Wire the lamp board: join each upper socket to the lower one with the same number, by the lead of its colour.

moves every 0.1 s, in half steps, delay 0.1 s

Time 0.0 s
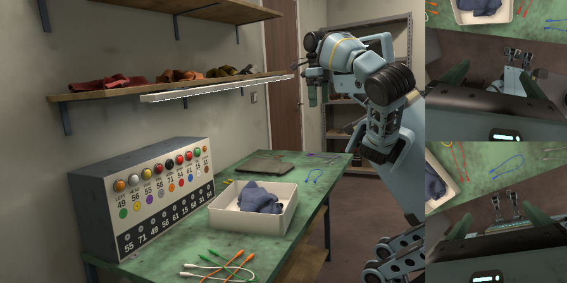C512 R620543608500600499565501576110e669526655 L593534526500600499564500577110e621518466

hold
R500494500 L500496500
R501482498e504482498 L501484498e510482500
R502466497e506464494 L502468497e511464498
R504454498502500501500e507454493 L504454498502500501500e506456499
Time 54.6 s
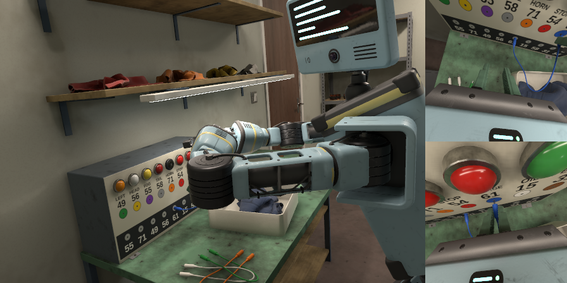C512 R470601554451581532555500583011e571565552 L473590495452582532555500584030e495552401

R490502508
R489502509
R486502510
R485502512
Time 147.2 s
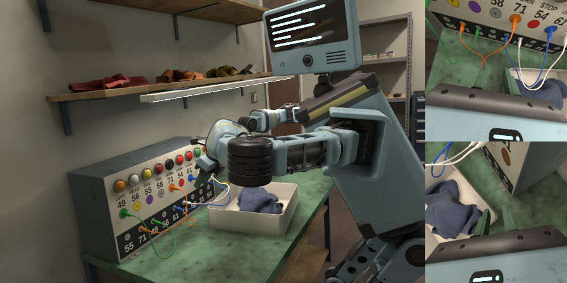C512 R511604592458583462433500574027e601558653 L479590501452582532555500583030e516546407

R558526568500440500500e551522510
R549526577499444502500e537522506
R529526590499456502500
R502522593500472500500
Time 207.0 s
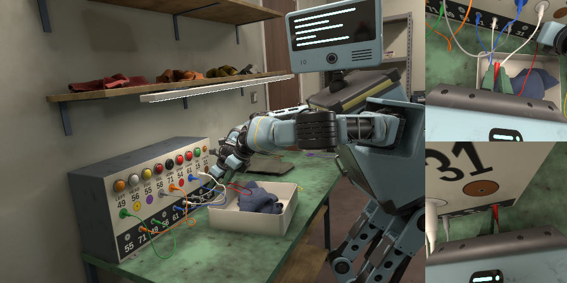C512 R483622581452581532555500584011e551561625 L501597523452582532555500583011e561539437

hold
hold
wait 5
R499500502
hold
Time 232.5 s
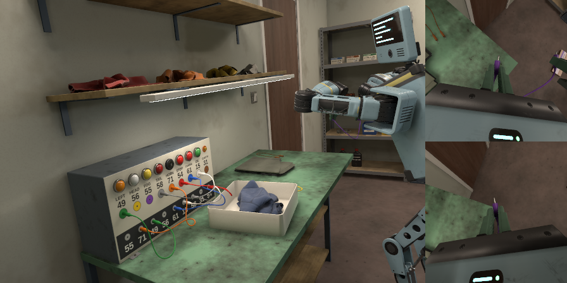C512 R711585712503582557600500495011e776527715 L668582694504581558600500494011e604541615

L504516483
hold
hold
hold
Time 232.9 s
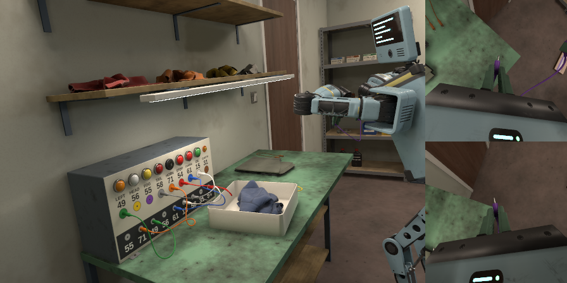C512 R711585712503582557600500494011e776527715 L668585690503582557600500494011e604542615

hold
Re498522506
Re501548513 Le502498501
R499500502e502560516
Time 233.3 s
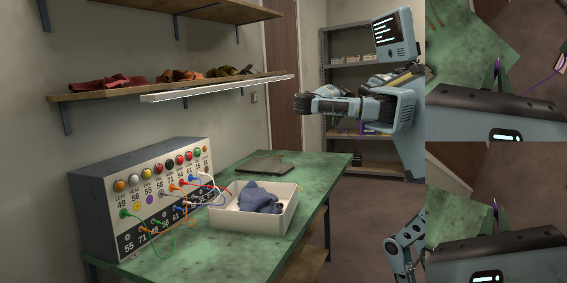C512 R711585712503582557600500495011e776532716 L668584690503582557600500494011e604542615

Re498564513
Re496562509
Re496560507 L498500499
R500498500502500501500e498540503
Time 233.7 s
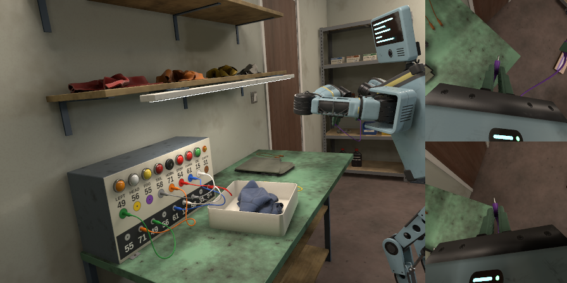C512 R710585712503582557600500495011e776542718 L668585691503582557600500494011e604542615

Re501522503
hold
hold
R500500500 L500500500
hold
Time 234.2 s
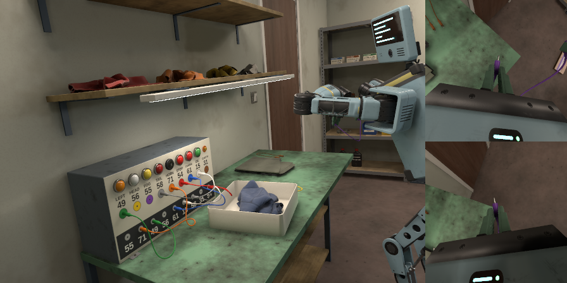C512 R711585712503582557600500495011e775548718 L668585691503582557600500494011e604542615

hold
B500501501
B501504503
B502506505
B503508507
B503510509
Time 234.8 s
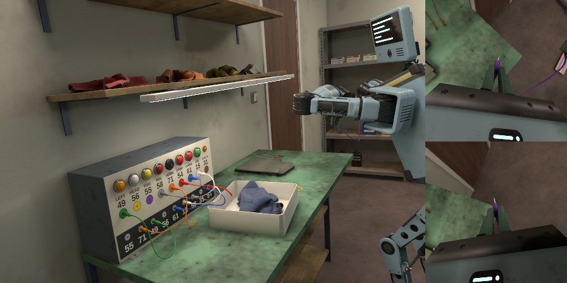C512 R707585712502582557600500496011e771548718 L665585689502582557600500496011e601542613

B504512511
B504514512
B505517514
B506519516
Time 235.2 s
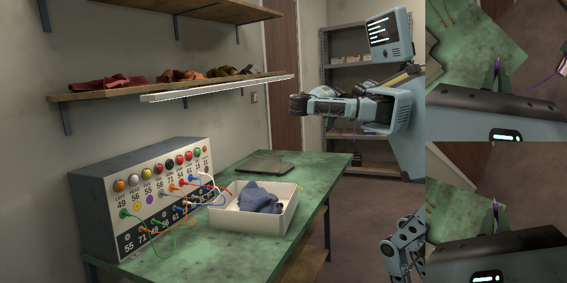C512 R696585709500582557600500500011e761548718 L655585685500582557600500499011e594542606

B506520517
B507521519
B507523521
B508526522
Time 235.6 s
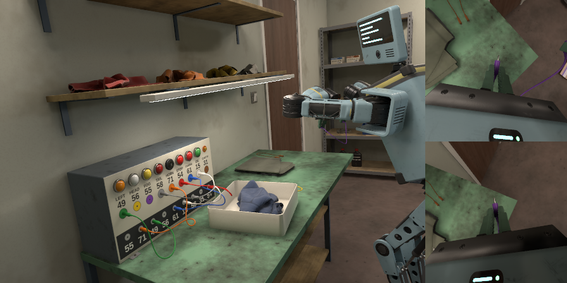C512 R681585705497582557600500505011e744548717 L641585678497582557600500505011e584542596

B508528523
B509529525
B509530526
B509531527
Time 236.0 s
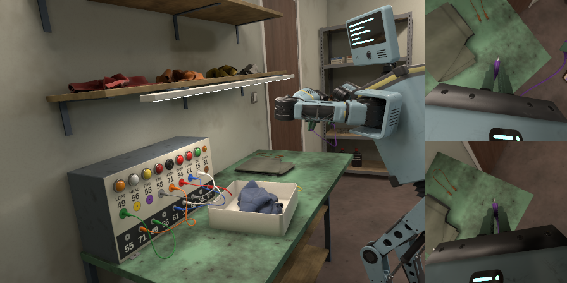C512 R660585697493582557599500513011e722548715 L622585668493582556599500512011e572542582

B509533529
B510534530
B511535531
B511536531
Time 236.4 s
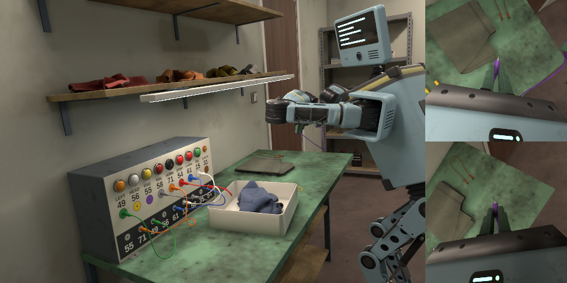C512 R636585686488582556598500521011e697548709 L601585654488582556598500521011e559542564

B511538532
B511539533
B511539534
B511540535
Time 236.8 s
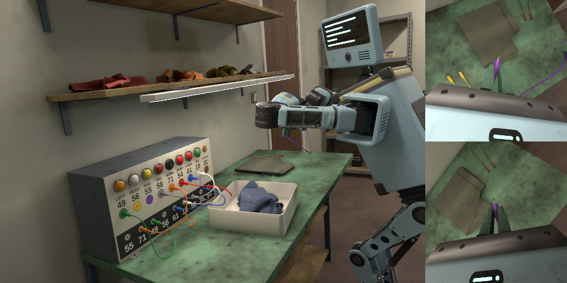C512 R610585672482582555595500531011e669548701 L579585636483582554595500531011e546542542

B512540535
B512540535
B512541535
B512542536
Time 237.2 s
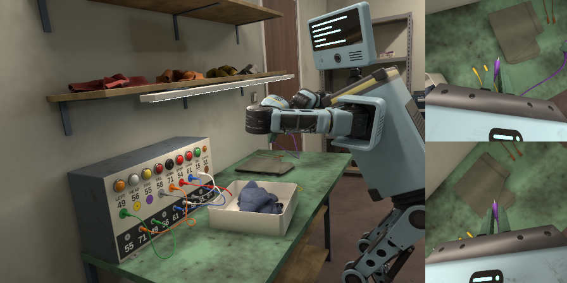C512 R585585654476582552591500541011e640548689 L557585615477582552591500541011e535542518

B512542536
B512542536
B512541536
B512541536
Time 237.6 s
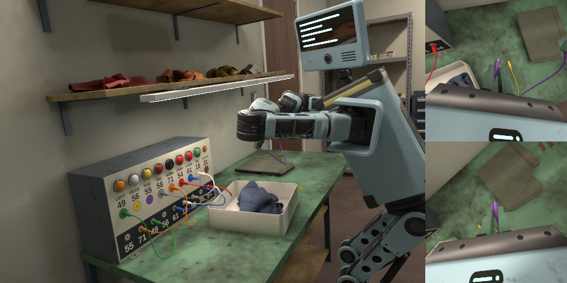C512 R564585635472582550587500549011e619548677 L540585594472582550587500549011e528542499

B512541535
B512540535
B511540535
B511539534
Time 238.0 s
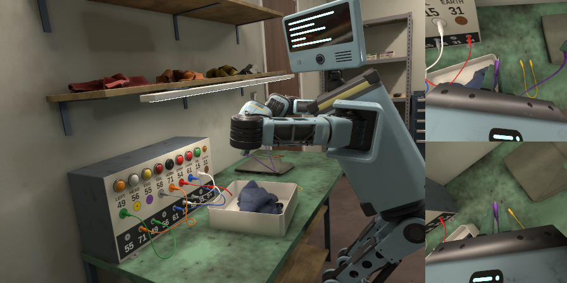C512 R540585610466582546580500559011e587548655 L521585566466582546581500559011e520542466

B511538533
B511537532
B511537532
B511536531
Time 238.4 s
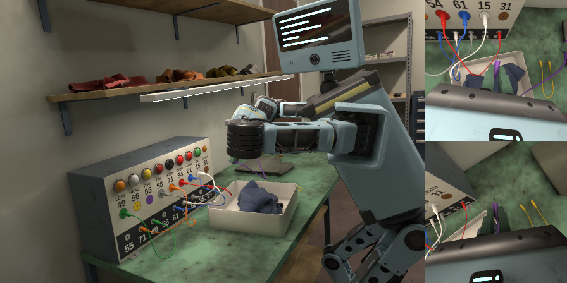C512 R523585586461582543574500567011e565548636 L509585541462582542574500567011e517542442

B510535530
B510533528
B509531527
B509530526
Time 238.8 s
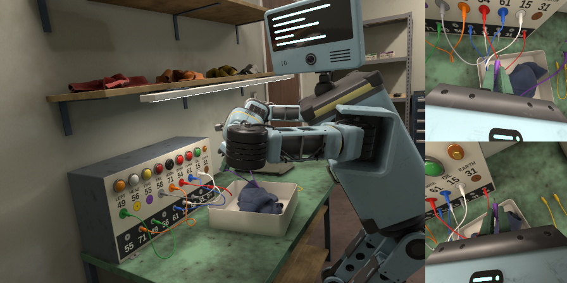C512 R510585564458582539568500573011e547548618 L500585518459582539568500573011e516542420

B509529526
B508528524
B508526522
B507524521
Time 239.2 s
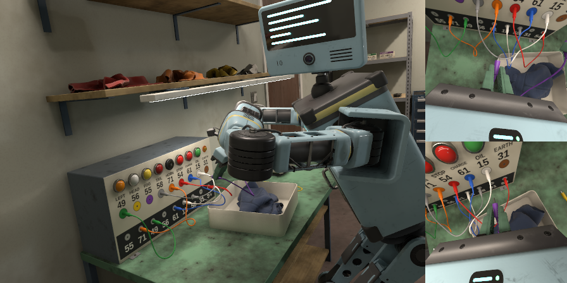C512 R500585545455582536563500578011e534548601 L493585498456582536563500578011e517542401

B507522519
B506520518
B506518516
B505516514
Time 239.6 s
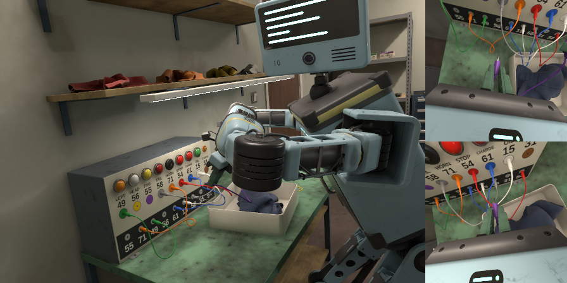C512 R495585532454582534559500581011e526548591 L490585485454582534559500581011e518542391

B504515512
B504513511
B504510509
B503508507
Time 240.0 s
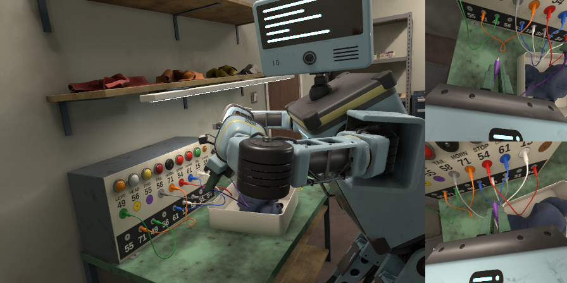C512 R491585521452582532556500583011e519548580 L488585474453582532556500583011e520542380

B502506505
B501504504
hold
hold
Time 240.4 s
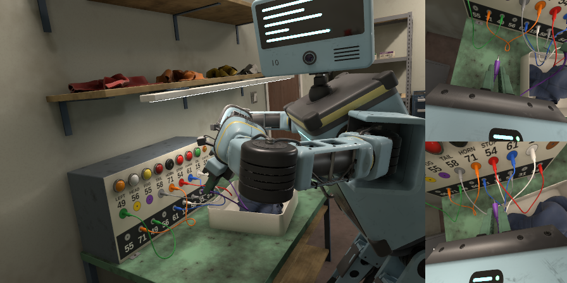C512 R490585518452582531555500584011e517548577 L488585470453582531555500584011e521542377

hold
R497500501 L487502498
R493502500e502486501 L470504491
R487502501e503476502 L444506486
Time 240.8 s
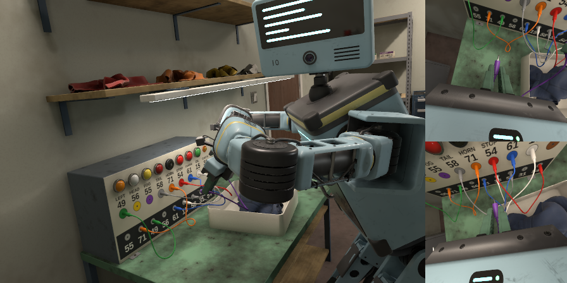C512 R489585518452582531555500584011e517547577 L485585470453582531555500584011e521542377

R482502502e503478502 L420508482
R474506502e503476499 L400512476
R468508500e503474499 L390516474
R461506500e503474499 L386514471500500500500
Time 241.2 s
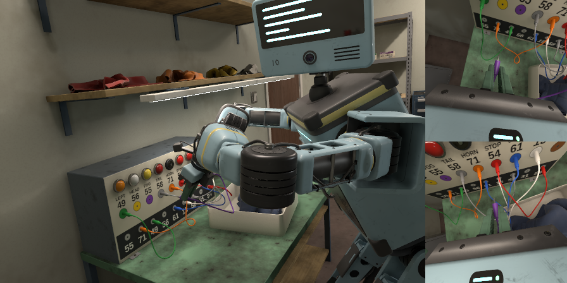C512 R485586519452582531555500584011e518543578 L467587466453582531555500584011e520544377

R456506501e504470498 L388512473
R452508504 L394518479
R447508503500500500500 L401526486
R446514505 L417550497
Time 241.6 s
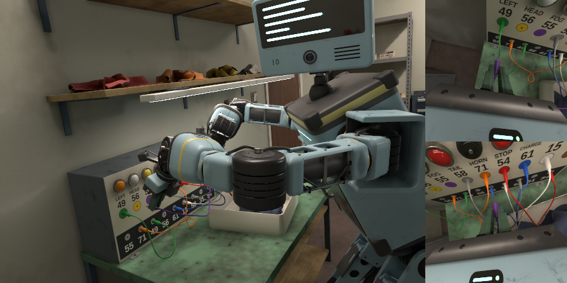C512 R475587519452582531555500584011e518538577 L444590461453583531555500583011e517547382

R447510503 L436560510
R450508502 L452570521
R454508503 L462574527e483534546
R460506502e496500488 L471572531e481530550
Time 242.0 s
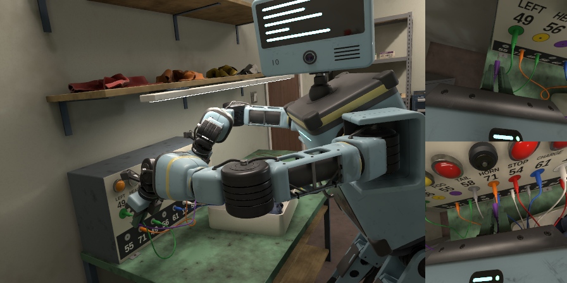C512 R463590520452582532555500583011e517541574 L430606464453582531555500584011e511556394

R464506503 L478566536
R473504501 L487556537
R479504503 L493546536
R486502500 L498530528500502500500
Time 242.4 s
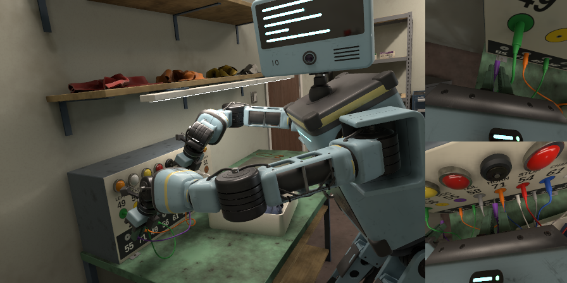C512 R456591521452582531555500584011e516541572 L426618472452582531555500584011e509563403

R490500500 L501518520
L498506511
R500500500 L496502507
hold
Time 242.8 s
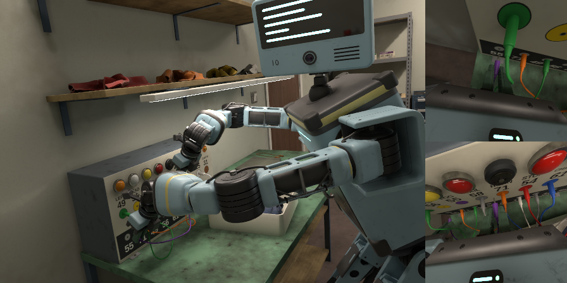C512 R455591521452582531555500584011e516542572 L426621474453582532556500583011e509564406

L499500502
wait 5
R499500497 L499500497
hold
hold
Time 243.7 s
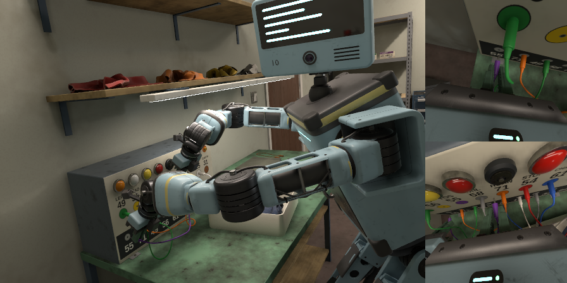C512 R455591521452582531555500584011e516542572 L425620474453582532556500583011e508564407

hold
L500502500
L496502499
L493502500
L492500504
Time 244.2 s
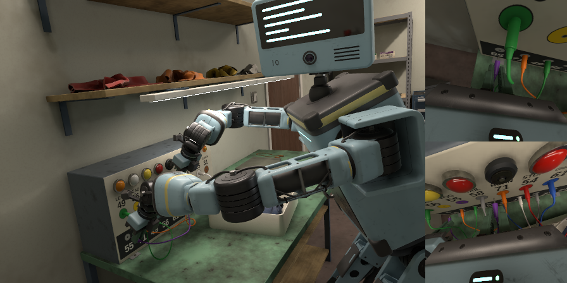C512 R455591521452582531555500584011e516542572 L425621474453582532556500583011e508564407

L491500506
L491500506
L491500506
L491500506
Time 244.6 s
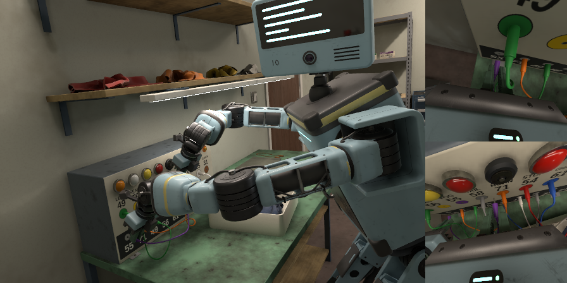C512 R455591521452582531555500584011e516542572 L423621476453582532556500583011e508565410

L491500506
L491500506
L489500505
L488500507
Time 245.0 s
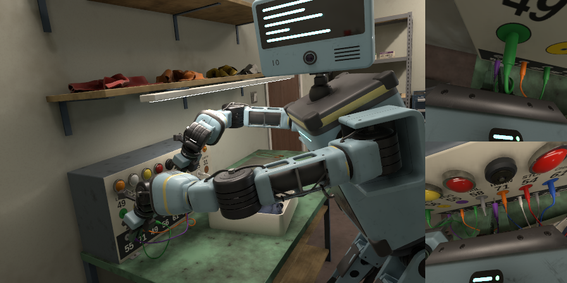C512 R455591520452582531555500584011e516542571 L421621476453583532556500583011e508565413

L487502508
L487502508
L484500509
R497502501 L482500509
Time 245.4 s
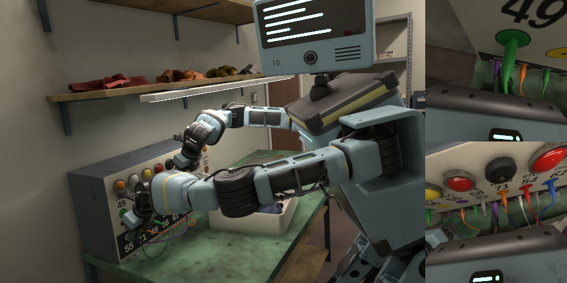C512 R456591520452582531555500584011e516542571 L420621477454583531556500583011e507565416

L479500513
L478500514
L475500515
L497502501500500500500
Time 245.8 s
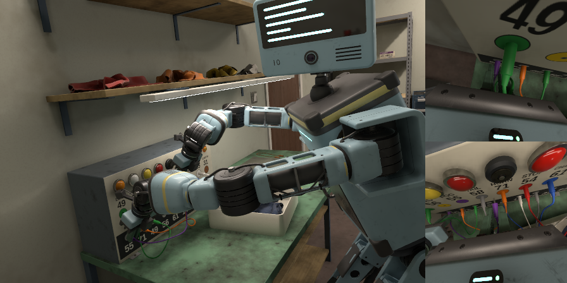C512 R456591520452582531555500584011e516542571 L419621478454583531556500583011e507566418

hold
hold
hold
hold
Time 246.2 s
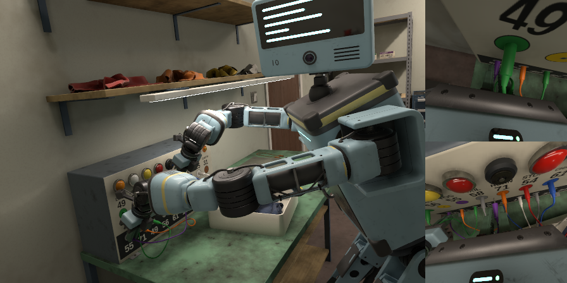C512 R455591521452582531555500584011e516542572 L419621478453583532556500583011e507566416

L499502502498500499500
L499500502500498500500
L501500498
L502500497500500500500
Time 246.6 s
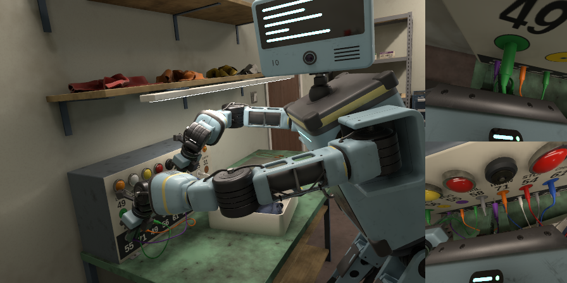C512 R455591521452582531555500584011e516542571 L419621478453582532555500583011e507566416

hold
hold
hold
L501500498
L497500501
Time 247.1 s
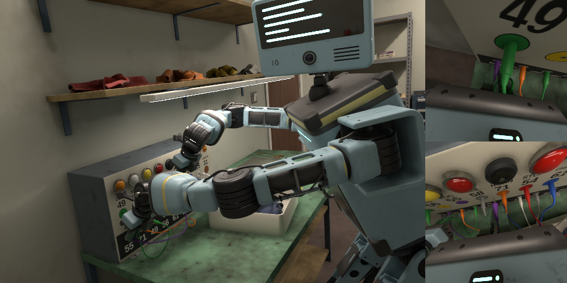C512 R455591521452582531555500584011e516542571 L419621478452582532555500583011e507566415

L496500502
L493500503
L492500504
L488500507
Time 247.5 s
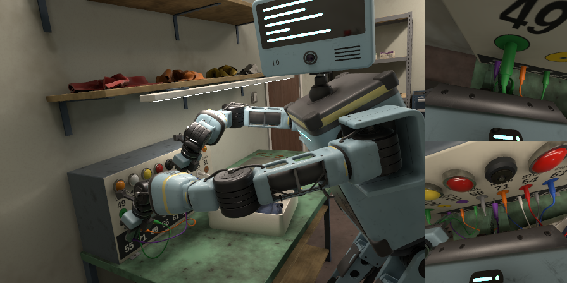C512 R455591520452582531555500584011e516542571 L419621478453582532556500583011e507566416

L486500507
hold
L488500507
L489500505
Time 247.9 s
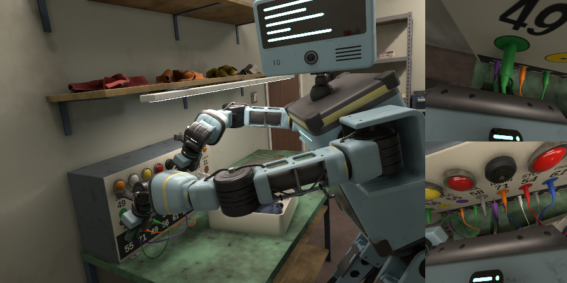C512 R456591520452582531555500584011e516542571 L419621478453583531556500583011e507566417

hold
L489500505
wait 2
L496500502
L501500498500500500516
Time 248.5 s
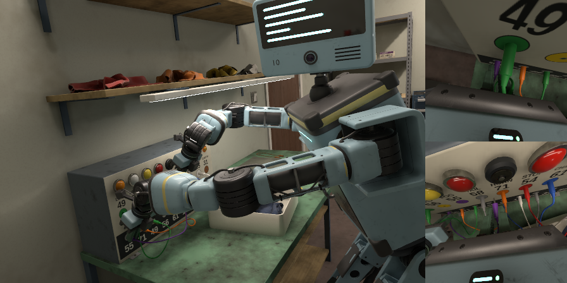C512 R455591520452582531555500584011e516542571 L419621478453582531556500583011e507566416

L501500498500500500500
hold
hold
hold
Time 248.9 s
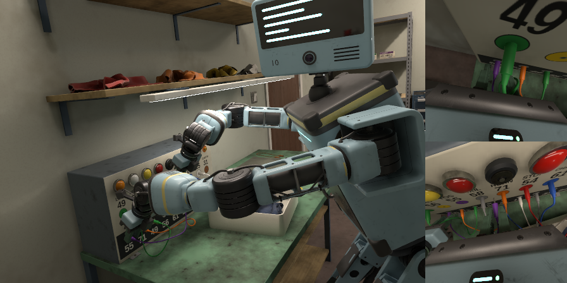C512 R455591521452582531555500584011e516542572 L420621478453582532556500583027e507566415

hold
R500492500 L509488494
R499484494 L521474487
R498484474 L533452476
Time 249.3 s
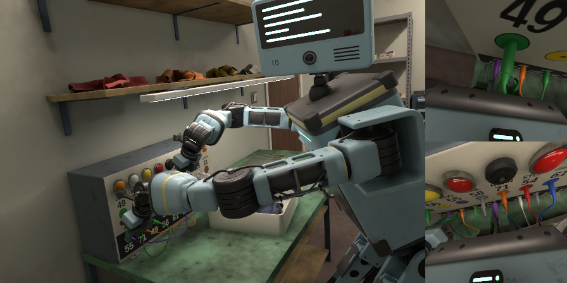C512 R455590521452582531555500584011e516541571 L421619477453582532556500583027e508564411

R496496449 L544436467e510458425
R489512420 L550426454
R480526404e484514399 L551424443
R468534418500500500500 L544424421
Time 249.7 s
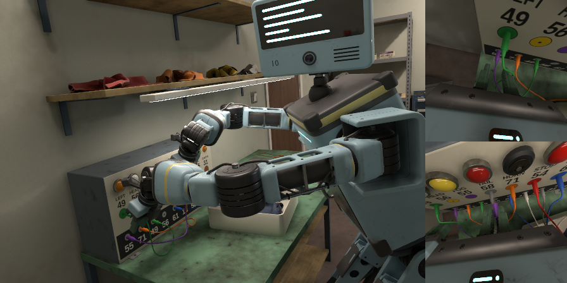C512 R453591508452582532555500583011e513543556 L431606469453582531555500583027e511556394

R459540446 L537430399
R457538481 L526444390500500500500
R461532505 L515454392500500500503e546482425
R470520516 L503474420e533488452
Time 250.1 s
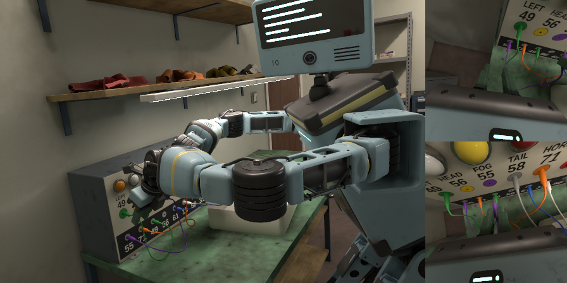C512 R445598498452582532555500583011e512548545 L438592448452582531555500583027e521551376

R481514514 L497492454e518496476
R487506508 L496500481
R491502506
hold
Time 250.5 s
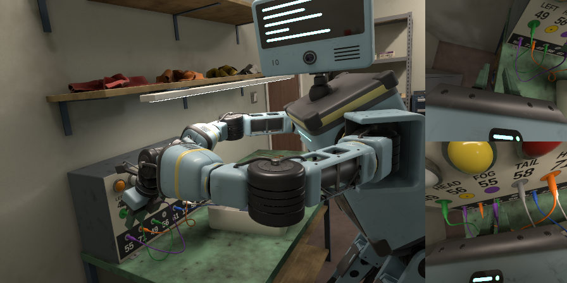C512 R441601501452582532555500583011e512549545 L437590439452582531555500583030e523550373

hold
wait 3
R499500502
R495498504
R492498504
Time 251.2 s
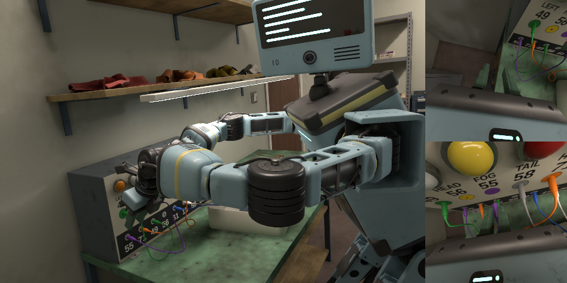C512 R440601501452582532555500584011e512549545 L437590439452582531555500583030e523550373

R492498504
R491500506
R491500506
R491500506
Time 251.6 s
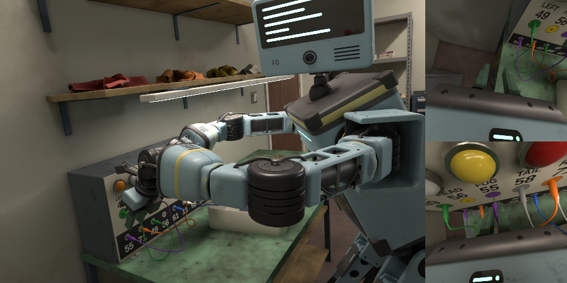C512 R438600503452582531555500584011e512549545 L437590439452582531555500583030e523550373

R492500504
R491500506
R491500506
R490500508500500500500
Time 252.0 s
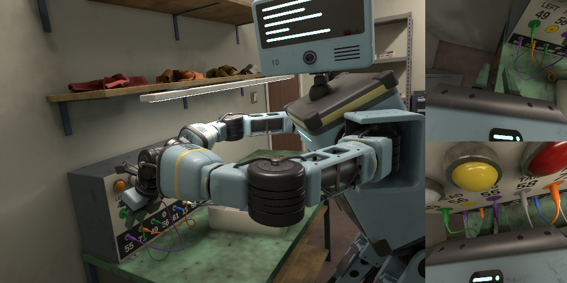C512 R437600503452582531555500584011e512549545 L437590439452582531555500583030e523550373

R487500508
R486500510
R486500510
R482500512
